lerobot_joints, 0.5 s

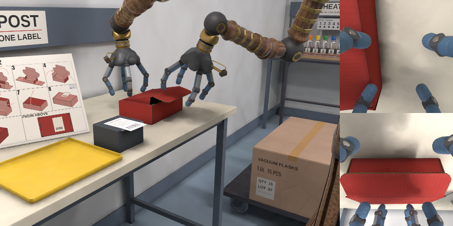R joints 52 29 -105 122 8 -98 13, 542 -17 969, 42 3 -91, 61 73 31, 145, tips 0 -83 179, 82 0 179, 0 82 179, -83 0 179. L joints -1 69 -87 34 79 -78 -98, 815 -6 940, -9 -1 -100, 67 74 -7, 109, tips 0 65 179, 64 1 179, -1 -64 179, -64 0 179. Torso joints 533. Base. Camera -103 1083 1264, 52 -80 -29, -84 -54 0
{"right_j1.pos": 52.0, "right_j2.pos": 29.3, "right_j3.pos": -104.8, "right_j4.pos": 121.6, "right_j5.pos": 7.9, "right_j6.pos": -97.7, "right_j7.pos": 13.2, "right_grip.pos": 74, "right_thumb_x.pos": 0.0, "right_thumb_y.pos": -82.7, "right_thumb_z.pos": 179.2, "right_index_x.pos": 81.9, "right_index_y.pos": 0.5, "right_index_z.pos": 179.0, "right_middle_x.pos": -0.1, "right_middle_y.pos": 82.3, "right_middle_z.pos": 179.1, "right_ring_x.pos": -82.5, "right_ring_y.pos": -0.1, "right_ring_z.pos": 179.4, "left_j1.pos": -0.7, "left_j2.pos": 68.5, "left_j3.pos": -87.1, "left_j4.pos": 33.5, "left_j5.pos": 78.8, "left_j6.pos": -77.8, "left_j7.pos": -97.5, "left_grip.pos": 56, "left_thumb_x.pos": 0.0, "left_thumb_y.pos": 64.7, "left_thumb_z.pos": 178.9, "left_index_x.pos": 64.2, "left_index_y.pos": 0.7, "left_index_z.pos": 178.7, "left_middle_x.pos": -0.6, "left_middle_y.pos": -64.0, "left_middle_z.pos": 178.9, "left_ring_x.pos": -64.2, "left_ring_y.pos": -0.1, "left_ring_z.pos": 179.1, "t1.pos": 532.5, "forward.pos": 0.0, "left.pos": 0.0, "turn_left.pos": 0.0}

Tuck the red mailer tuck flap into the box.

{"right_j1.pos": 51.9, "right_j2.pos": 29.3, "right_j3.pos": -104.6, "right_j4.pos": 121.8, "right_j5.pos": 7.9, "right_j6.pos": -98.0, "right_j7.pos": 13.2, "right_grip.pos": 75, "right_thumb_x.pos": 0.0, "right_thumb_y.pos": -82.9, "right_thumb_z.pos": 179.2, "right_index_x.pos": 82.3, "right_index_y.pos": 0.4, "right_index_z.pos": 179.0, "right_middle_x.pos": -0.1, "right_middle_y.pos": 82.4, "right_middle_z.pos": 178.9, "right_ring_x.pos": -82.9, "right_ring_y.pos": -0.1, "right_ring_z.pos": 179.4, "left_j1.pos": 2.3, "left_j2.pos": 69.0, "left_j3.pos": -91.4, "left_j4.pos": 40.1, "left_j5.pos": 78.7, "left_j6.pos": -75.1, "left_j7.pos": -93.0, "left_grip.pos": 57, "left_thumb_x.pos": 0.0, "left_thumb_y.pos": 64.6, "left_thumb_z.pos": 178.9, "left_index_x.pos": 67.0, "left_index_y.pos": -1.3, "left_index_z.pos": 181.2, "left_middle_x.pos": 2.1, "left_middle_y.pos": -65.2, "left_middle_z.pos": 181.1, "left_ring_x.pos": -64.3, "left_ring_y.pos": -0.1, "left_ring_z.pos": 179.1, "t1.pos": 531.2, "forward.pos": 0.0, "left.pos": 0.0, "turn_left.pos": 0.0}
